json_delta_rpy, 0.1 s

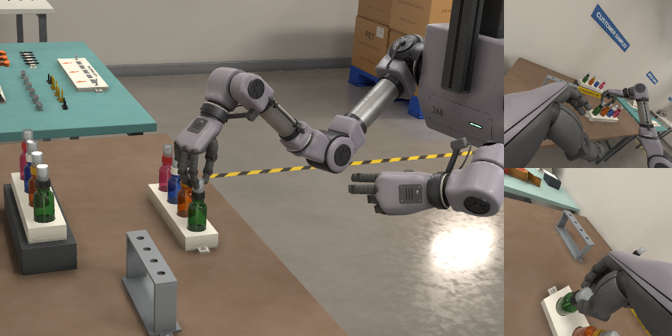R 674 -171 147, 0 0 -100, 94 34 0, 20, tips 15 27 124, 22 62 126, 5 62 126, -11 40 66, -27 37 60. L 501 202 251, -26 -90 -34, -96 28 0, 63, tips 15 -8 125, 24 -86 125, 5 -86 126, -11 -40 66, -27 -38 59. Base. Camera 1465 1259 787, -51 -79 -35, -85 53 5

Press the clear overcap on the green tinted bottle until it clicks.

{"right": {"position": {"x": 0.3, "y": 0.1, "z": 0.9}, "grip": 0.05, "thumb": {"thumb_x": 0.9, "thumb_y": 5.9, "thumb_z": -0.8}, "index": {"index_x": -0.1, "index_y": -1.8, "index_z": -0.8}, "middle": {"middle_x": 0.0, "middle_y": -1.9, "middle_z": -0.8}, "ring": {"ring_x": 0.0, "ring_y": 0.2, "ring_z": -0.9}, "little": {"little_x": 0.0, "little_y": 0.0, "little_z": -1.1}}, "left": {"grip": 0.65}}
